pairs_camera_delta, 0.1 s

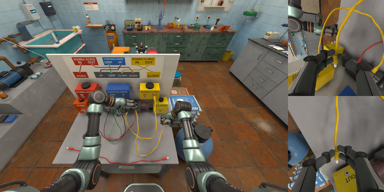R 154 201 772, -30 59 75, -92 -38 -7, 5, tips 0 -10 144, 12 10 146, -12 13 146. L -59 79 652, 74 30 60, -64 58 50, 5, tips 0 11 144, 12 -10 145, -12 -13 146. Base. Head 0 46. Camera 762, 0 -70 -72

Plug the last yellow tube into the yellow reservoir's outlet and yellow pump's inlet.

R: position x=-9 y=-18 z=+26 rotation rx=+1.9 ry=-6.3 rz=-5.8 grip=-5 thumb thumb_x=+0 thumb_y=+30 thumb_z=-19 index index_x=+0 index_y=-26 index_z=-14 middle middle_x=+0 middle_y=-26 middle_z=-13 | L: position x=+36 y=-20 z=+24 rotation rx=+0.9 ry=+7.8 rz=+0.8 grip=-5 thumb thumb_x=+0 thumb_y=-30 thumb_z=-19 index index_x=+0 index_y=+24 index_z=-13 middle middle_x=+0 middle_y=+26 middle_z=-13 | base forward=+0 left=+0 turn_left=+0.0
